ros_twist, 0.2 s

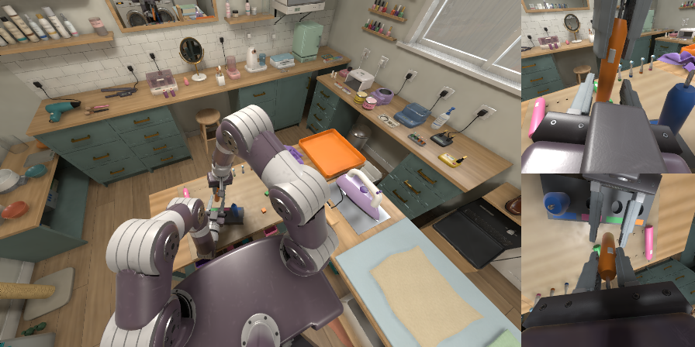R 451 -26 184, 12 23 -97, 8 97 24, 26. L 439 -7 130, 89 -46 1, -44 -86 -26, 44. Base. Camera 9 -31 864, 53 -25 -81, -42 -91 0

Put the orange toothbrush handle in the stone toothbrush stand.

right_twist: {linear: {x: 0.038, y: 0.031, z: -0.010}, angular: {x: -0.10, y: -0.20, z: 1.19}}
right_gripper: {position: 0.000}
left_twist: {linear: {x: -0.087, y: 0.075, z: 0.021}, angular: {x: 0.01, y: 0.08, z: 0.09}}
left_gripper: {position: 0.044}
cmd_vel: {linear: {x: 0.000, y: 0.000}, angular: {z: 0.00}}
